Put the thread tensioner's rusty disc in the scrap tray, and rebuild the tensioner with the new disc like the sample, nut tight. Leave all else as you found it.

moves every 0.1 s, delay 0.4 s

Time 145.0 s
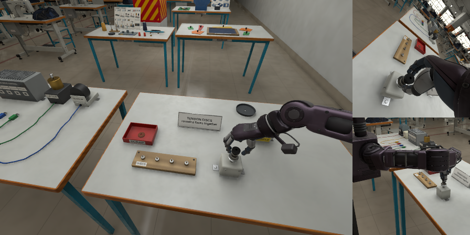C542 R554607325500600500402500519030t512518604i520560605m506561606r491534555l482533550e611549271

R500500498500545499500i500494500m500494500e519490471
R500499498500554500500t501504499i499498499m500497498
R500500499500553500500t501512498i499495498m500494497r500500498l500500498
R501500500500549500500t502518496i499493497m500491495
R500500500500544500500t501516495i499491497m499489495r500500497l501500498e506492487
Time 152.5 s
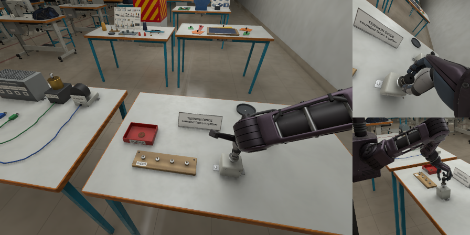C542 R554607325500600499530501595030t513518604i520560606m505561606r491533555l482533550e602529275

R500499502501461501500e505503493
R500499501501464500500e506516497
R500500501500464500500e507529501
R499500500500459500500e504535506
R499500499500454500500
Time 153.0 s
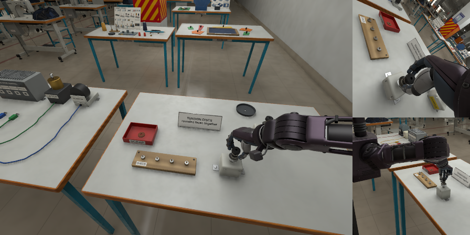C542 R554607325500600499445501584030t513518604i520560606m505561606r491533555l482533550e612536264

R498499499500448500500
R498499499500444501500t500502500i500496499m500497499
R498499499500454501500t500505500i500493499m500494499
R498500499500472501500m500495500
R499500499501504499500t500504500i500495500m500496500e502496497
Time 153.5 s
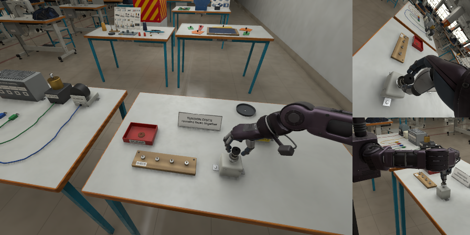C542 R554607325501600500407501537030t513518604i520560606m505561606r491533555l482533550e613547267

R499500499501535499500t500499500i500501500m500496500
R500499498500551499500m500495500
R500500499500554500500t501506499i499497499m500498499e517487470
R500500500500551500500t501513497i499493498m499494497r500501498l500500498
R499500499501546500500t501519495i498490498m499491496r500500497
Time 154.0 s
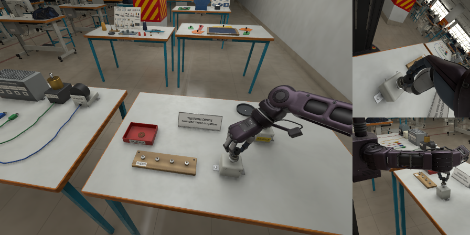C542 R554607325500600500401500488021t512521605i521555605m505555605r491533555l482533550e610550273

R499499499501543500500e506498488
R499499499500543500500i498490497m500490496r500500498l501500498e505512494
R499500500500547500500t503516495r500500498
R499500500501552500500r500500498l501500498
R499499500501556500500r500500498l500500498
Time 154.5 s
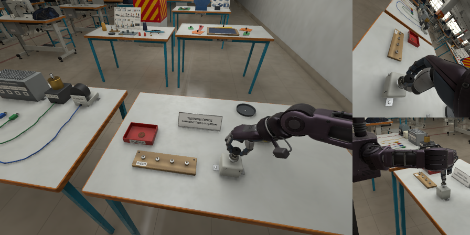C542 R554607325501600500427501568019t512523604i520554605m505556605r491534553l482533548e615545263

R499499500500559500500e475488537
R498500499500560500500t502516495r500501498l500500498e461465545
R498500499500560499500e442442547
R499499499500561499500e431437541
R500499499500561498500r500501498l500501499e430449532
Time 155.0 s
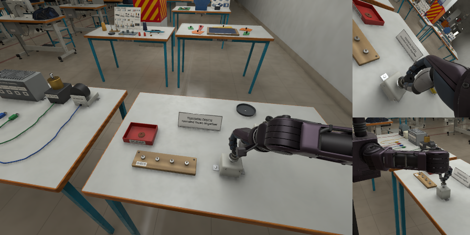C542 R554607325500600499504501600018t513524604i520554605m506556605r492533550l482533546e610547272

R500499498499560499500e437466523
R500499498499557499500t502511497i499493498m499493498r500500499e448480517
R499498499500539500500t500503499i500498499m500498499r500500501l500499500e468491510
R499498498500515500500t499499500i500501500m500502500e482493503
R499499498500483500500t499497500i500503500m500504500r500500501e492484494
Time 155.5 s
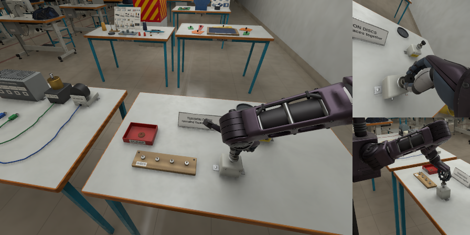C542 R554607325500600500588500547018t512523604i520554605m506555605r492535548l482534544e579523290

R499499498500456499500t500496500i500504500m500504500
R499499499500442500500e530493482
R499500499500440500500i500503500m500502500r500500501l501500501e552509478
R499500499500441501500r500500502l501500503e567526473
R499500499500441501500l501499503e573540465
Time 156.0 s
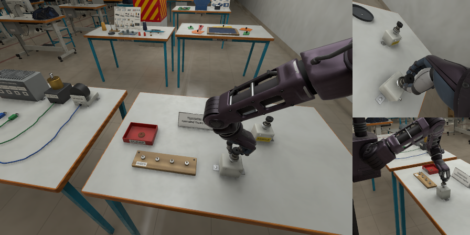C542 R554607325500600500598500522024t512521604i520557605m505558605r492534549l481533544e571516290

R499499500500440500500r500500503l500500504e571549458
R500500500501441500500r500500503l500500503e558549456
R500499500501446500500r500500503
R500500500500449501500
R499499500500455501500r500500502l500500501e507498486
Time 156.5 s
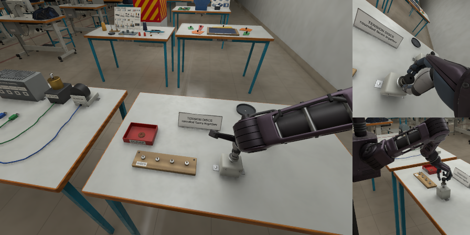C542 R554607325500600499530501595029t512518604i520560605m505561605r492534551l482533546e602529275

R500499501501460501500e506503491
R500499501501464500500e507516496
R500499501501463500500e507528500
R499500500500458500500e505535505
R499500499500454500500
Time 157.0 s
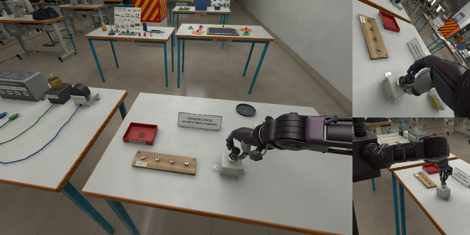C542 R554607325501600499451501587029t512518604i520560605m505561605r492534554l482533549e611535265

R498500499500448500500
R497499499500444501500t500502500i500498500m500497500
R497499499500455501500t500505500i500496500m500495500
R498499499500473501500i500496500m500495500
R500500499500504499500t500504500i500495500m500494500e502498497
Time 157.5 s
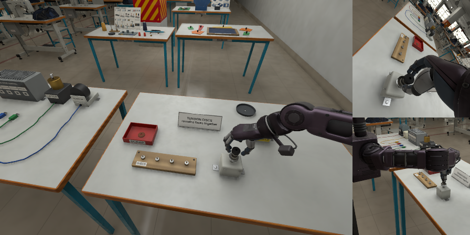C542 R554607325501600500404501528029t512518604i520560605m505561605r492534555l482533550e612549269

R500500499500535499500t500499500i500495500m500494500e515493478
R499500499501551499500i500495500m500499500
R500500499501553500500t501505499i499499499m500497498
R500500499500550500500t501513497i498496498m499494497r500500498l501500499e511483477
R500500500500547500500t502519495i498493498m499490496l501500498
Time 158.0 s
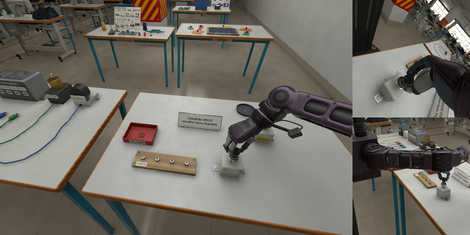C542 R554607325500600499401500488021t512521605i520555605m505555606r492534555l482533550e609550273

R499499499500544500500i499491498m499489496r500500498e505496489
R499499499501543500500i499491497r500500498l501500498e505512493
R499500500501547500500t501515495r500500498l500500498
R499499500501552500500r500500498
R499499500501556500500r500500498l500500498
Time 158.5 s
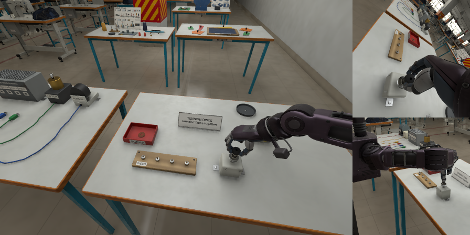C542 R554607325501600499426501568019t513524604i520554605m505556606r492534553l482533548e615545263

R499499500500559500500e474489538
R498499500500560500500r500500498l500501498e460467546
R498500499500560500500e444443546
R500499499500560499500i498492498r500500498e432438540
R501498498500562499500e430448531
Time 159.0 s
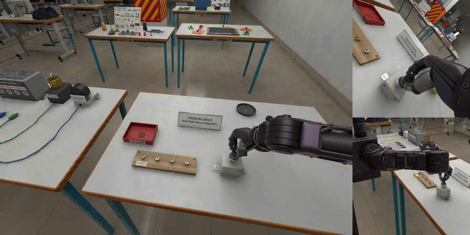C542 R554607325500600499493501600018t513524604i521554605m505556606r492534551l482533546e613548268

R501498498500561499500e438468523
R500499498500556499500t500511497i499494498m500492497r500501499l500501499e449482517
R499498498500539500500t500503499i500498499m500498499r500501500l500501500e468491510
R499498498500521500500t499499500i500502500m500502500r500500501l500500501
Rt500497500i500503500m500504500r500499501l500499501
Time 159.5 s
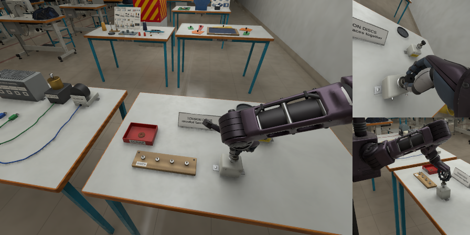C542 R554607325500600500588500547018t513524604i520554605m504555606r492534548l482534544e580523290

Rt500497500i500504500m500504500
Rm500504500
R498500500500500500500m500503500
Rt500499500i500502500m500501500r500500503l501499502
hold
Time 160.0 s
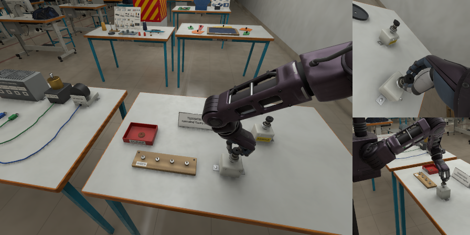C542 R554607325500600500600500500023t513521604i520556605m504557606r492534549l482534544e571521293

R499499499500485500500i499501500r500499503l500500504e495487495
R500499499500463500500m501500499r500500502
R500499498500447500500
R499500498500441500500m501500500r500500502l500500501e538499480
R499500498500440500500l500500501e557516475
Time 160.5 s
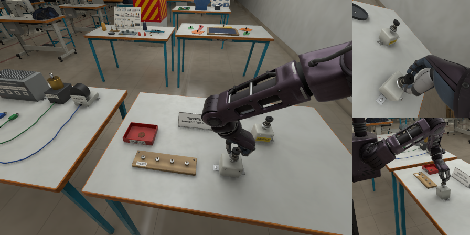C542 R554607325500600500600500501029t512519604i521560605m504561606r492534552l482533546e570519292

R498500499500440501500r499500502e572534468
R499499500500441501500e574545461
R500499500501441500500e565548456
R500499500501444500500l501500501e548541459
R500500500501449500500
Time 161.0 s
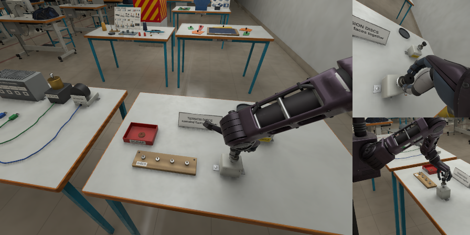C542 R554607325500600499566501575029t512519604i520560605m506561605r492533554l482533549e584518285

R500500500500452501500
R500499501500458501500e504495490
R500499502501462501500e504505495
R499499501501464500500e506521499
R499500500500461500500e506533503
